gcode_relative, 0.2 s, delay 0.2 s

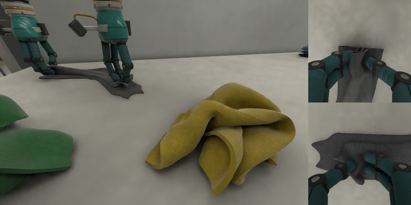R 492 95 826, 1 -1 -100, 72 69 0, 13, tips 0 -16 145, 12 15 146, -12 14 146. L 579 368 826, 1 0 -100, 99 16 0, 16, tips 0 18 145, 12 -16 146, -12 -16 146. Base. Head 0 32. Camera 185 0 932, 85 0 -53, 0 -100 0

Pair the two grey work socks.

T1 G91 G1 X-1.7 Y-1.9 Z-0.1 A0.0 B0.0 C0.0 S24.5
T1 M100 (thumb) 0.0 -1.8 0.6
T1 M100 (index) 0.0 1.6 0.3
T1 M100 (middle) 0.0 2.6 -0.3
T2 G91 G1 X0.0 Y0.0 Z0.0 A0.0 B0.0 C0.0 S31.4
T2 M100 (thumb) 0.0 3.1 0.3
T2 M100 (index) 0.0 -2.3 0.3
T2 M100 (middle) 0.0 -2.3 0.3
